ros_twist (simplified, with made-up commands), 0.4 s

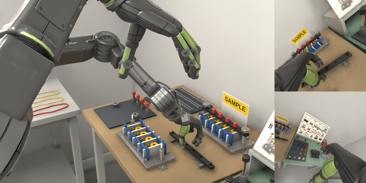R 424 -221 1334, 0 0 -100, 100 0 0, 96, tips 15 -12 123, 21 106 124, 4 106 125, -13 107 122, -28 104 102. L 601 176 889, 0 0 -100, -93 -37 0, 32, tips 15 -23 125, 24 -70 126, 6 -70 125, -10 -40 66, -21 -39 60. Base. Camera 345 -737 1542, 7 90 -43, 99 -10 -3

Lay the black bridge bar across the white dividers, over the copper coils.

right_twist: {linear: {x: 0.000, y: 0.000, z: 0.000}, angular: {x: 0.00, y: 0.00, z: 0.00}}
right_gripper: {position: 0.096}
right_thumb: {thumb_x: 0.000, thumb_y: 0.000, thumb_z: 0.000}
right_index: {index_x: 0.000, index_y: 0.000, index_z: 0.000}
right_middle: {middle_x: 0.000, middle_y: 0.000, middle_z: 0.000}
right_ring: {ring_x: 0.000, ring_y: 0.000, ring_z: 0.000}
right_little: {little_x: 0.000, little_y: 0.000, little_z: 0.000}
left_twist: {linear: {x: 0.002, y: 0.000, z: -0.030}, angular: {x: 0.00, y: 0.00, z: 0.00}}
left_gripper: {position: 0.032}
left_thumb: {thumb_x: 0.000, thumb_y: 0.000, thumb_z: 0.000}
left_index: {index_x: 0.000, index_y: 0.000, index_z: 0.000}
left_middle: {middle_x: 0.000, middle_y: 0.000, middle_z: 0.000}
left_ring: {ring_x: 0.000, ring_y: 0.000, ring_z: 0.000}
left_little: {little_x: 0.000, little_y: 0.000, little_z: 0.000}
cmd_vel: {linear: {x: 0.000, y: 0.000}, angular: {z: 0.000}}
